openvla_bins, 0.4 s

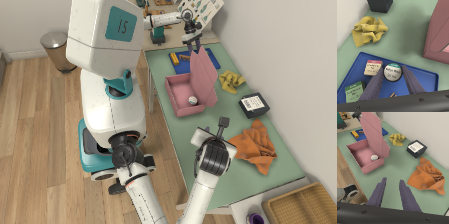R 170 80 664, 24 -13 96, 88 45 -16, 38. L 185 -343 1115, 31 79 53, -73 55 -40, 53. Base. Camera 844, 10 -50 -86

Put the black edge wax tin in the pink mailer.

128 128 128 128 128 128 75 118 103 112 128 128 128 94 128 128 128
